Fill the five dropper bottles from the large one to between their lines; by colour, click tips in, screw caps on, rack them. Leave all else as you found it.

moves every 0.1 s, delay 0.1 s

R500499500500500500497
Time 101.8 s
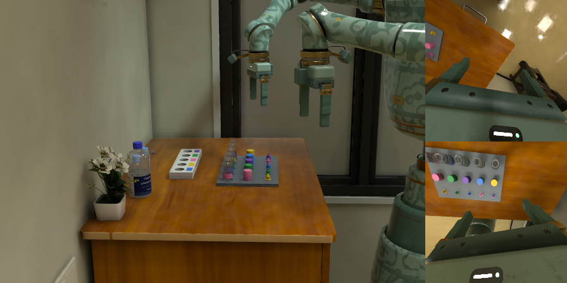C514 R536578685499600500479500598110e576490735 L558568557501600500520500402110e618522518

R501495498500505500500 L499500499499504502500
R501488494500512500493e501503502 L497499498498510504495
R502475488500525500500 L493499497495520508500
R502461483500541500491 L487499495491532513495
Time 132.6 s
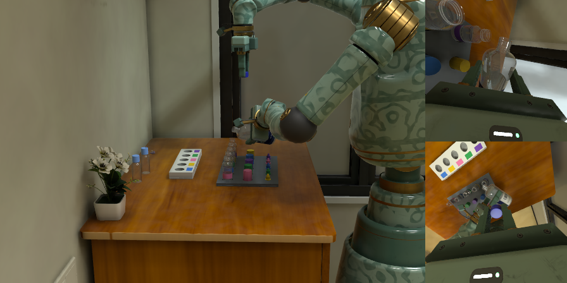C514 R525558695500600500535500594024e581489738 L529608693473548583506415552059e552574576

hold
hold
hold
hold
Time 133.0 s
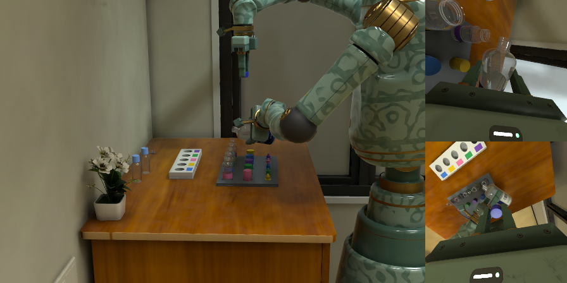C514 R525558695500600500535500594024e581489738 L529608693473548583506415552059e552574576

hold
hold
hold
hold
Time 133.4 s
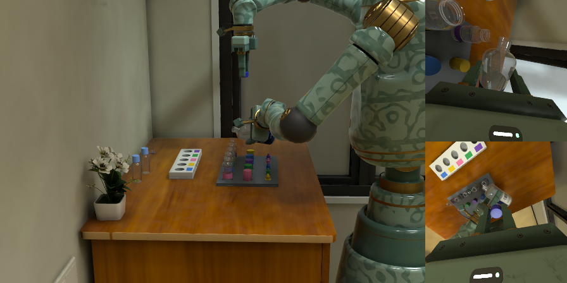C514 R525558695500600500535500594024e581489738 L529608693473548583506415552059e552574576

hold
hold
hold
hold
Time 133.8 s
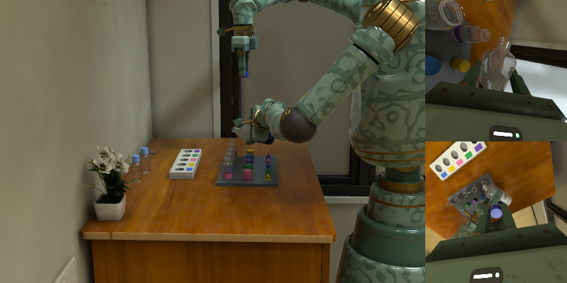C514 R525558695500600500535500594024e581489738 L529608693473548583506415552059e552574576

hold
hold
hold
hold
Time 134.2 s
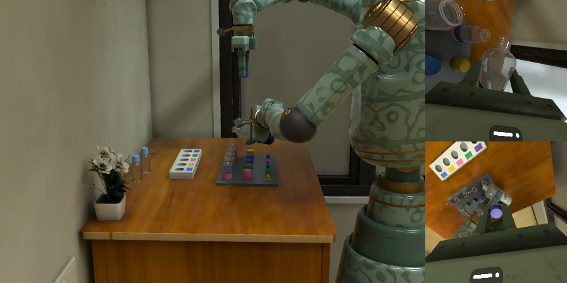C514 R525558695500600500535500594024e581489738 L529608693473548583506415552059e552574576

hold
hold
hold
hold
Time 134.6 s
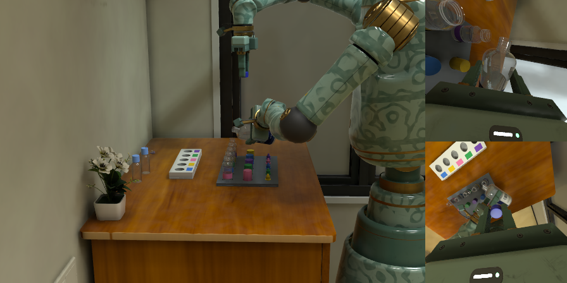C514 R525558695500600500535500594024e581489738 L529608693473548583506415552059e552574576

hold
hold
hold
hold
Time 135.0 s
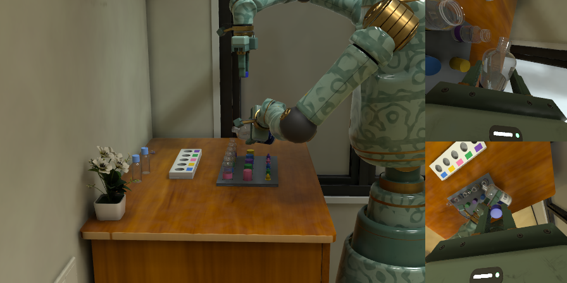C514 R525558695500600500535500594024e581489738 L529608693473548583506415552059e552574576

hold
hold
hold
hold
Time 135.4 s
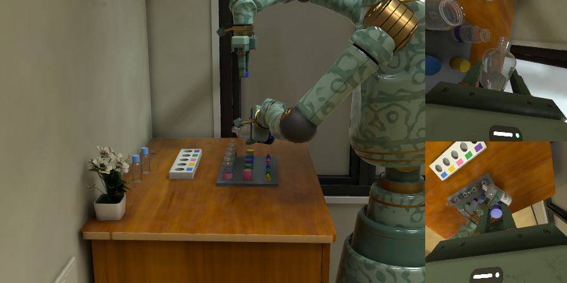C514 R525558695500600500535500594024e581489738 L529608693473548583506415552059e552574576

hold
hold
hold
hold
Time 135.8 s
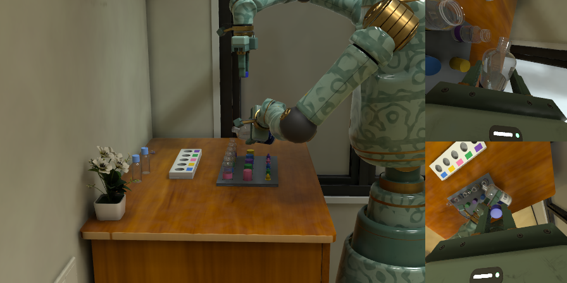C514 R525558695500600500535500594024e581489738 L529608693473548583506415552059e552574576

hold
hold
L502502500501500498500
L503506501501500496500
